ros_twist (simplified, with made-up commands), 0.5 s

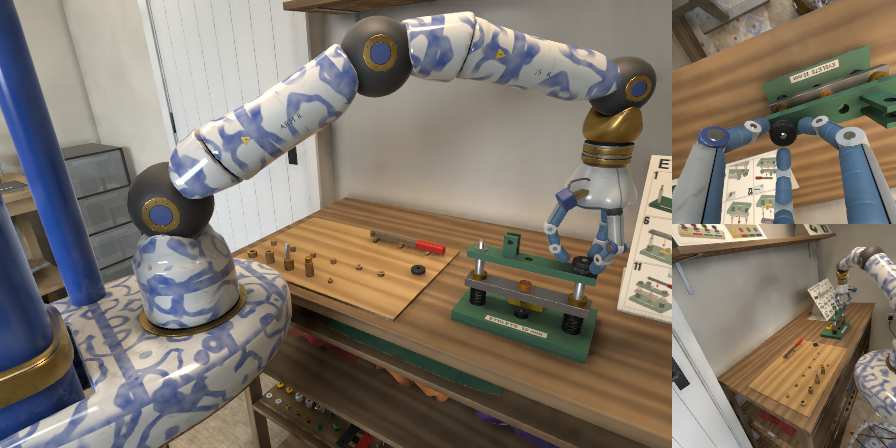R 542 -377 161, 0 1 -100, 60 80 1, 38, tips 0 -27 147, 23 13 146, -24 13 147. Base. Camera -104 -559 464, 59 72 -38, 76 -65 -6

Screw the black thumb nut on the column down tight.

twist: {linear: {x: 0.001, y: 0.000, z: -0.002}, angular: {x: -0.01, y: -0.01, z: 2.14}}
gripper: {position: 0.038}
thumb: {thumb_x: 0.000, thumb_y: 0.000, thumb_z: 0.000}
index: {index_x: 0.000, index_y: 0.000, index_z: 0.000}
middle: {middle_x: 0.000, middle_y: 0.000, middle_z: 0.000}
cmd_vel: {linear: {x: 0.000, y: 0.000}, angular: {z: 0.000}}
